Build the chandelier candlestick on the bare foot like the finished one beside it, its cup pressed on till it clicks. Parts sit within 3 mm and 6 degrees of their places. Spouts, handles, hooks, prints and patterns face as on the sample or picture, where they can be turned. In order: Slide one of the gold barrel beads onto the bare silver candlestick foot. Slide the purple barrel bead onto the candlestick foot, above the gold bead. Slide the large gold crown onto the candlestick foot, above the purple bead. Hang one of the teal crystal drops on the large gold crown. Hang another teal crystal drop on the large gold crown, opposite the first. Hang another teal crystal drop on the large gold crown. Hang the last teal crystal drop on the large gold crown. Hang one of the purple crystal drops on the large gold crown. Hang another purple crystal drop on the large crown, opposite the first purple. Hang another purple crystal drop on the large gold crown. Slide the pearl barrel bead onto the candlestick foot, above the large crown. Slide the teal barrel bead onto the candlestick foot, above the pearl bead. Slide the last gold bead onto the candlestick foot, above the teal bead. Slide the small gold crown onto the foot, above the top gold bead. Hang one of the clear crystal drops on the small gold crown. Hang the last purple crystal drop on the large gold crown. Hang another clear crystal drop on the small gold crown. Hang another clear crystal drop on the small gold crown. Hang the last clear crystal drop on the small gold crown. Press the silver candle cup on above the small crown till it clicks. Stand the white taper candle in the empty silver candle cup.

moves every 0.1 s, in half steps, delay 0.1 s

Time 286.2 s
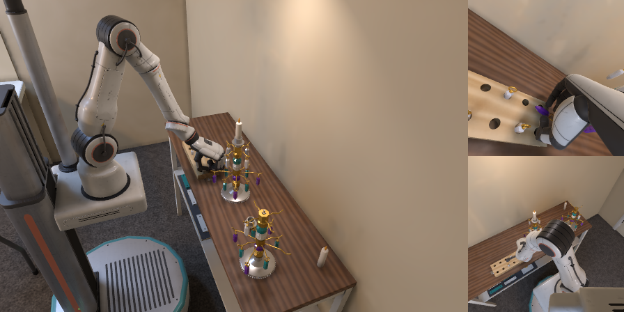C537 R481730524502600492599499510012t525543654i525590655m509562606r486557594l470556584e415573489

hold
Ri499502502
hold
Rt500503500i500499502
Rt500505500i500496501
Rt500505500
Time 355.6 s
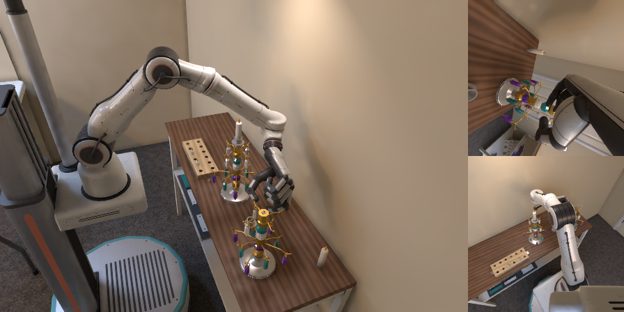C537 R526686429441553439577514437015t525541655i524593657m508561605r486557594l469556584e449590473

Rt499471521i496533521
Rt500456520i497546516
Rt498458509i500538505
Rt498473500i502518499
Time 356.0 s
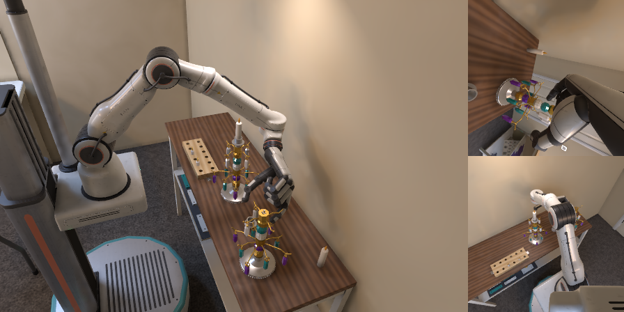C537 R526686429441553439577514437073t524504678i520636678m508562605r486557594l469556584e449590473

Rt497487497i501507498
hold
hold
Ri500501500
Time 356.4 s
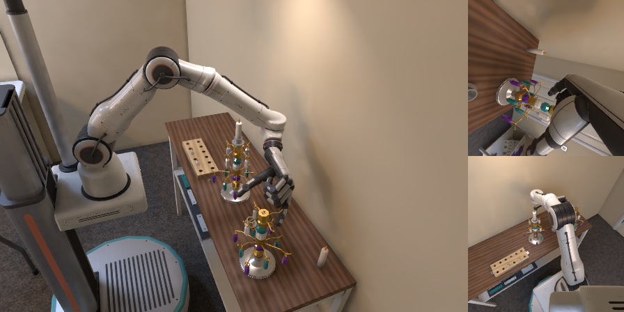C537 R526686429441553439577514437098t521485675i522648676m508562605r486557594l469556584e449590473

hold
hold
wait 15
R491492508502502498500t501511502i500489502
R486486519505502495500t501517502i500484502
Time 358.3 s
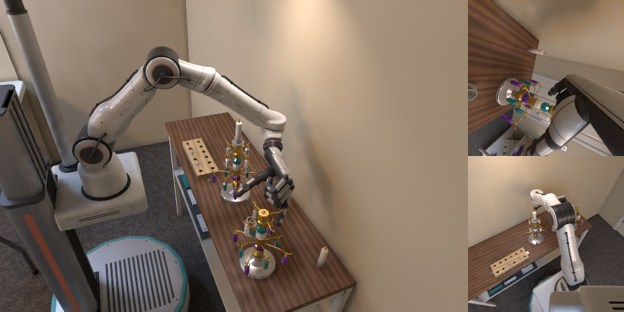C537 R526686429441553440577514437099t521485675i522648676m508562605r486557594l469556584e449590473

R478476533511502492500t500517501i500484501
R470470541514504489500t500513500i500488500
R461464551518506486500t500511500i500489500
R452462557520506486500t500514500i500488500
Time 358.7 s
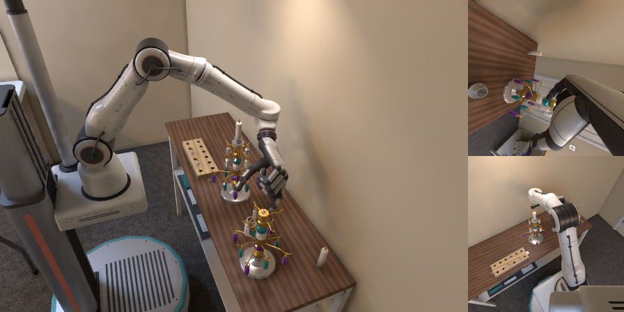C537 R521681437444562445576514437068t522505676i522628678m508562605r486557594l469556584e442584473

R444460563521508483500t500514500i500488500
R437462562521510481500t500511500i500488500
R431466563521512481500t500510500i500488500
R425472564521512481500t500509500i500488500
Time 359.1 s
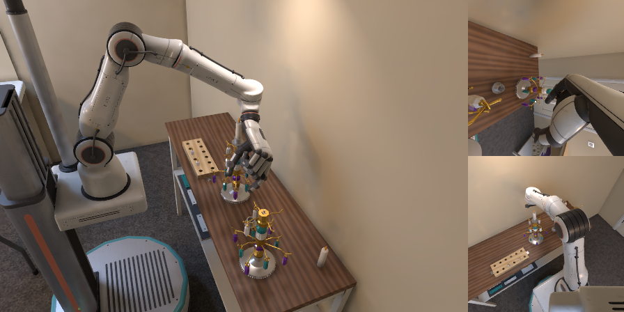C537 R509674451451576459575513435045t522521677i522612678m508562605r486557594l469556584e426574473

R422480565519512482500t500509500i500488500
R419488564515512483500t500509500i500488500
R422500567513510483500t500510500i500495500
R423510571511508483500t500504500i500495500
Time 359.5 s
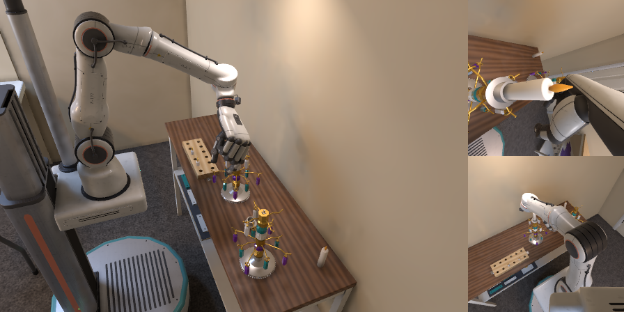C537 R493671466461588472571510431027t522532677i522598678m508562605r486557594l469556584e406567470

R424518575509508484500t501509498i501488497m500500499r500500498l501500499
R430526576507506486500t500501500i499497500m500500501r499500500l501500500
R439536580506504489500t500506499i500494499m500501500r500500499
R444544585504502489500t501518495i502484495m500500497r500501497l500501498
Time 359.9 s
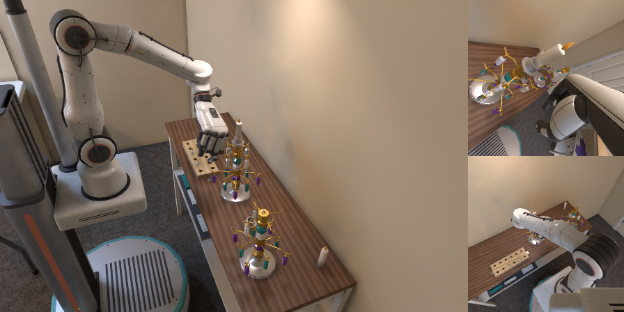C537 R478676483472594478570504428017t522538676i522592678m509561605r486557593l470556584e394565467

R453550587502500491500t499500500i499500500m500500501r500500501l500500501
R459554590502496491500i498508502r500500501
R466560591505494493500t499489503
R473562589505494495500i499506501
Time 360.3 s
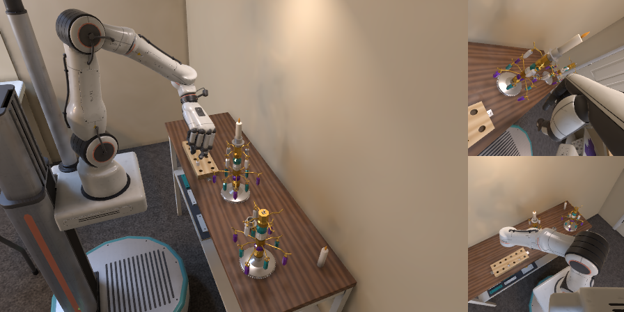C537 R468687503481596478571498430015t521541676i522591678m509562606r486557594l470556585e397566472

R483562587503492495500i500502500
R487562584503492495500
R489556576504492497500m499500499
R491548567504492499500
